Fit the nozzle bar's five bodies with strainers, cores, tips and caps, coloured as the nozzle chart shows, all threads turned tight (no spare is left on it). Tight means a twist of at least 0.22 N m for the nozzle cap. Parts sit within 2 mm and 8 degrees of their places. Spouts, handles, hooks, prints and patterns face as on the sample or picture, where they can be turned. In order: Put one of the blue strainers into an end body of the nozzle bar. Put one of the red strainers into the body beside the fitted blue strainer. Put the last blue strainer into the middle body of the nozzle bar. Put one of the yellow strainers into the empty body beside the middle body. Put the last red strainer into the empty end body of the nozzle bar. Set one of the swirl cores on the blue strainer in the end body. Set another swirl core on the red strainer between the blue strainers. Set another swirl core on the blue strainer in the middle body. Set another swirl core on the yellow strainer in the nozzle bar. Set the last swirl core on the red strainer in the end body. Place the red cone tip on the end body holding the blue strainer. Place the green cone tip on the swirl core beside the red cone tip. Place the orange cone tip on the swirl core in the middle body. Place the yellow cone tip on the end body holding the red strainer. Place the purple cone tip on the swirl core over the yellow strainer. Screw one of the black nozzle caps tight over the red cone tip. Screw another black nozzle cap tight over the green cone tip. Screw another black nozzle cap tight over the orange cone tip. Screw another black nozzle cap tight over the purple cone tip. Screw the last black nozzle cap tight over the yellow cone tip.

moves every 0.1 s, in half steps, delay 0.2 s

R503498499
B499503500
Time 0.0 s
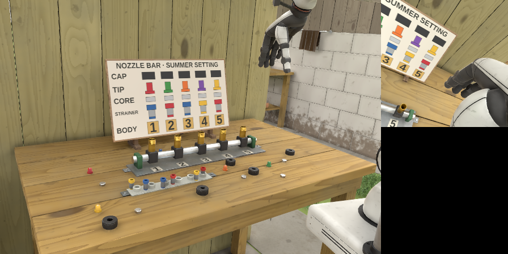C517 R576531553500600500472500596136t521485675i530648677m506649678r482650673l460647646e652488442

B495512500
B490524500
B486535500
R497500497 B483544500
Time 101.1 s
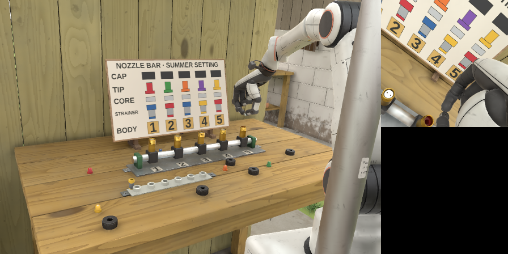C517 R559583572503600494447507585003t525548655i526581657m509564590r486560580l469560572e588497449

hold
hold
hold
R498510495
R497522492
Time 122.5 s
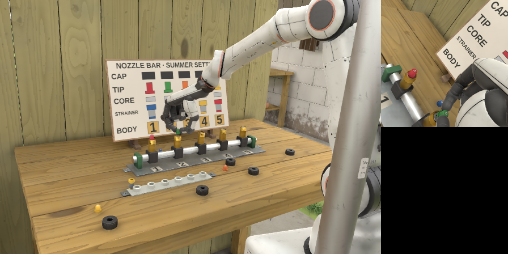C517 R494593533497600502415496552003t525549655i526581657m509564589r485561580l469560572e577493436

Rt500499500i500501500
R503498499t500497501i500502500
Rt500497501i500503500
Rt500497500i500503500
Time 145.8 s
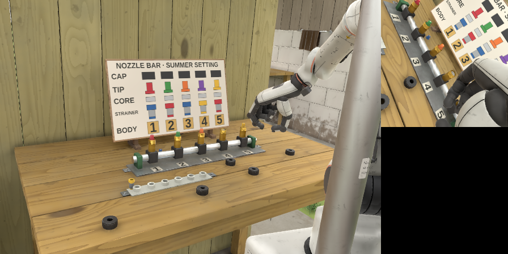C517 R573586532505598519412496547011t524543655i525589656m509562606r486557594l470555585e592487412

hold
hold
hold
B500499501
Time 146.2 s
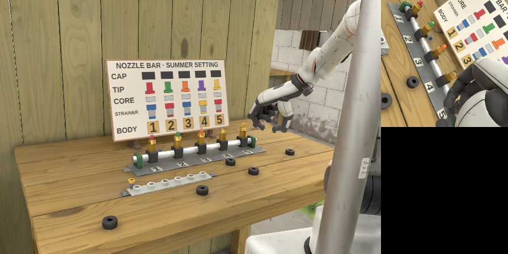C517 R573587531505598518412496546011t524543655i525589656m509562606r486557594l470555585e592487413

B500496502
B499491504
B499487506
B499483509
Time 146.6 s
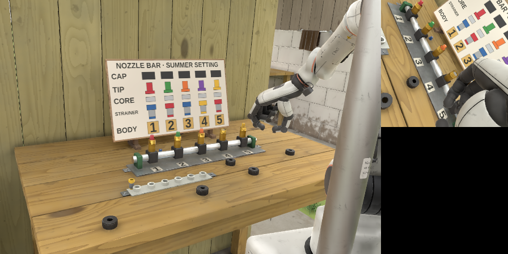C517 R574587532505598518411496546011t524543654i525589656m509562606r486557594l470555585e594487413

B499478511
R503500499 B498474513
B498470515
B498467517
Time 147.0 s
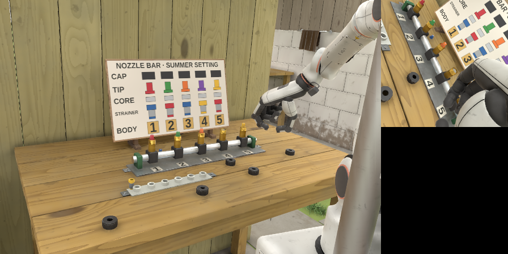C517 R579587533504598518410496543011t524543654i525589656m509562606r486557594l470555585e602487415

B498462519
B497458520
B497454523
B497451525
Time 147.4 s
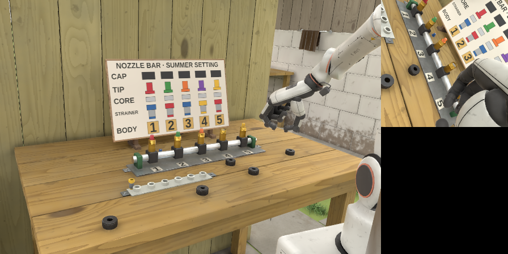C517 R585587535504598518408496539011t524543654i525589656m509562606r486557594l470555585e613487418

B497449526
B497446527
B497442529
B497439531
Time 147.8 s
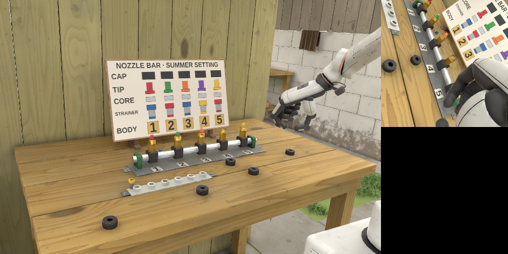C517 R596587539502598519405496531011t524543655i525589656m509562606r486557594l470555585e632487424

B497437532
B497434533
B497432533
B497430535
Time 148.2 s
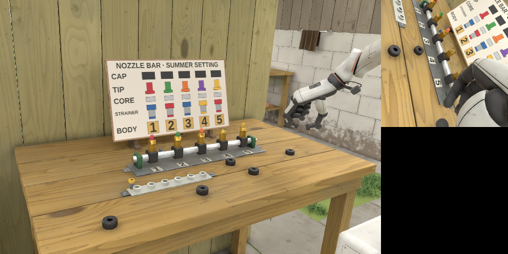C517 R609587546500598519403496522011t524543655i525589656m509562606r486557594l470555585e654487434

B496430536
B496429536
B497428536
B497427537
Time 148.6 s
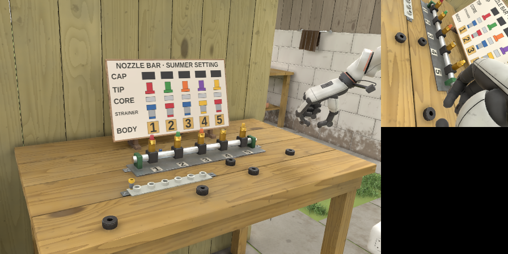C517 R624587555498598519401496510011t524543654i525589656m509562606r486557594l470555585e686487453

B497426537
B496424538
B496426537
B497426537
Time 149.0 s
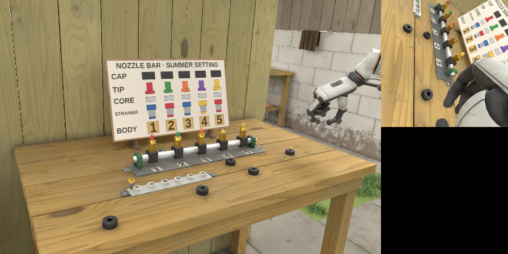C517 R637587567496598518400496499011t524544654i525589656m509562606r486557594l470555585e710487471

B497426537
B497427537
B497428537
B497429536
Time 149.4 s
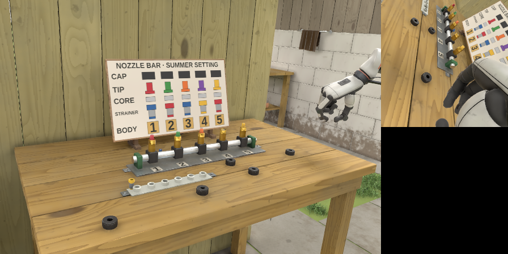C517 R647587577494598518401496489011t524544654i525589656m509562606r486557594l470555585e727487487

B496431534
B496433534
B497435533
B497436532
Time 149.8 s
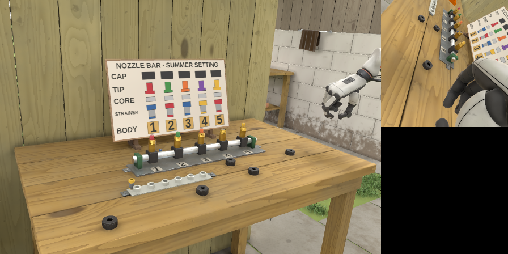C517 R658587591492598517403496477011t524544654i525589656m509562606r486557594l470555585e751487514

B497440530
B497442529
B497445528
B497448526
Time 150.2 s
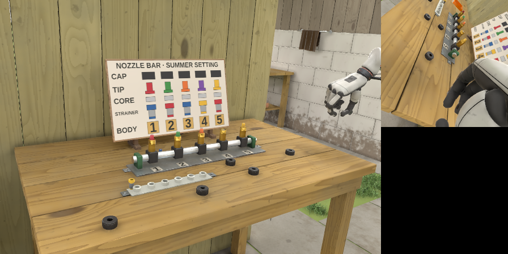C517 R665587603490598516405496468011t524544654i525589656m509562606r486557594l470555585e765487535

B497452524
B497455523
B498458521
B498463519
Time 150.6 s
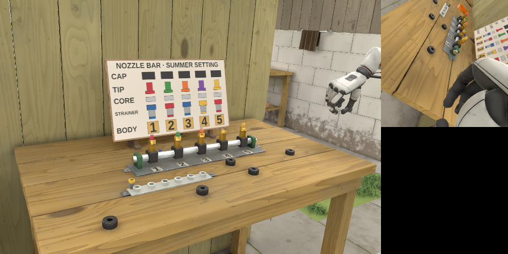C517 R670587612489598515408496461011t524544654i525589656m509562606r486557594l470555585e772487549

B498466517
B498470515
B498474513
B498479511
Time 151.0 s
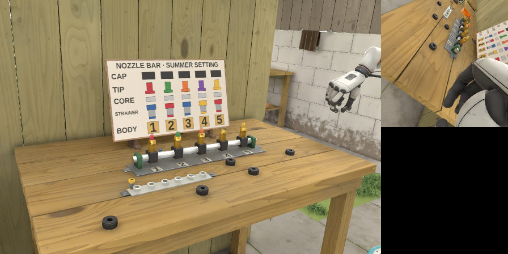C517 R674587621488598515410496456011t524544654i525589656m509562606r486557594l470555585e781487566

B499483508
B499487506
B499492504
B500496502
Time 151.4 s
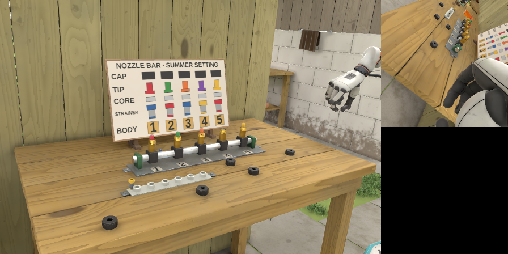C517 R675587625488598514412496453011t524544654i525589656m509562606r486557594l470555585e784487573

B502497502
B507494506
B513488511
B520482516
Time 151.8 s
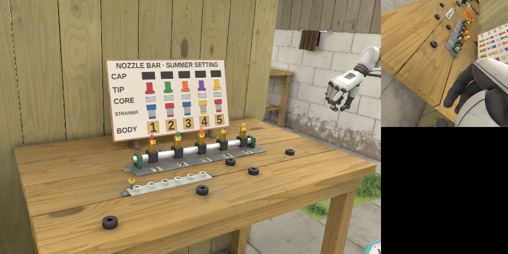C517 R675587625488598514412496453011t524544654i525589656m509562606r486557594l470555585e784487574

B526476521
B532471526
B537467531
B541464534
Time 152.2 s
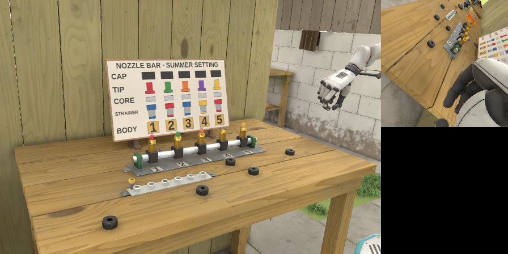C517 R663587630487598514415496447011t524544654i525589656m509562606r486557594l470555585e775487587

B545461536
B548457539
B550456541
B551455542
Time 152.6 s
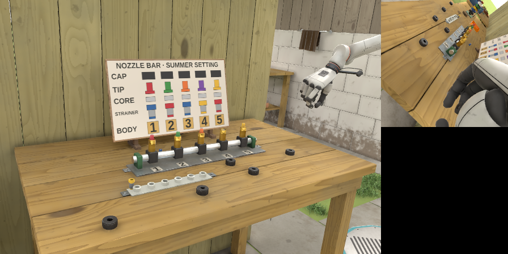C517 R643587636485598512422496438011t524544654i525589656m509562606r486557594l470555585e759487606

B552454543
B552454542
B552455542
B549457540
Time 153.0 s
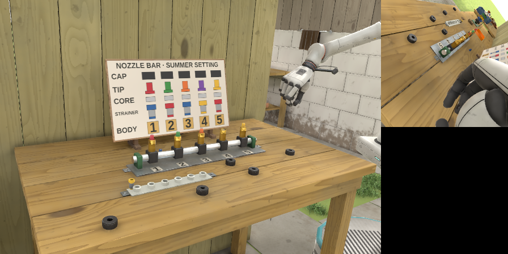C517 R619587641484598510430496428011t524544654i525589656m509562606r486557594l470555585e738487626

B547459538
B543462535
B538466532
B533470528
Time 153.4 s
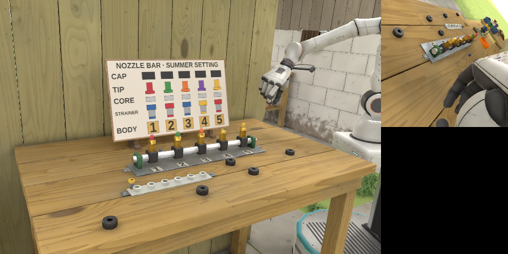C517 R597587643483598508439496421011t524544654i525589656m509562606r486557594l470555585e717487641

B529474524
B523479519
B517485514
B510491508
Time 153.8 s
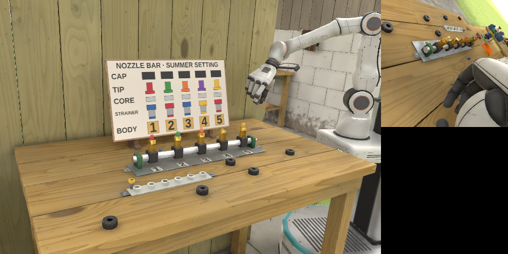C517 R584587642483598507445496417011t524544654i525589656m509562606r486557594l470555585e705487648

hold
hold
hold
hold
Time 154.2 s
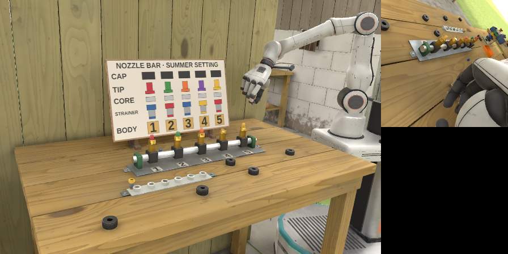C517 R580587642483598506447496416011t524544654i525589656m509562606r486557594l470555585e700487651

hold
R496504509498496504500
R488510519496494509500
R482518527494492515500
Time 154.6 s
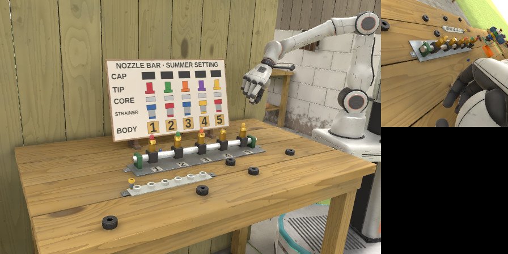C517 R580587642482598506447496415011t524544654i525589656m509562606r486557594l470555585e700487651

R480524533491490520500
R473534538493490525500
R464540539496494531500
R451552533505498530500
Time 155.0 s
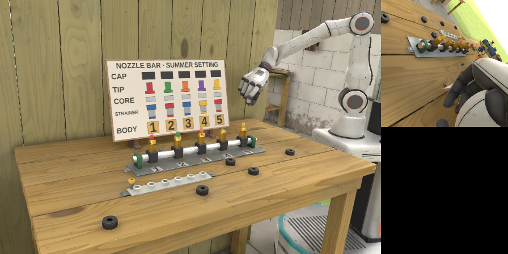C517 R574592649467594499455484412011t524544654i525589656m509562606r486557594l470555585e693488654

R438560528515504526500
R429564520518510514500
R423562513517514505500
R417550501514516504500
